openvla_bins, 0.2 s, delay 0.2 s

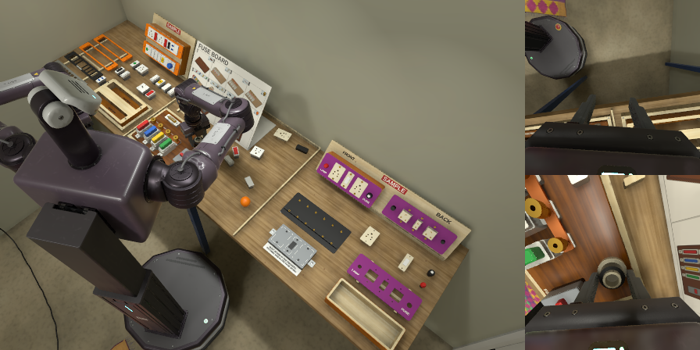R -271 -146 1531, -1 53 85, 85 -44 29, 50. L -690 -181 1456, 0 53 85, -56 -70 44, 58. Base. Camera 1270, 0 -53 -85

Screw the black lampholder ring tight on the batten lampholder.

128 128 128 128 79 50 115 128 128 128 128 128 128 135 128 128 128
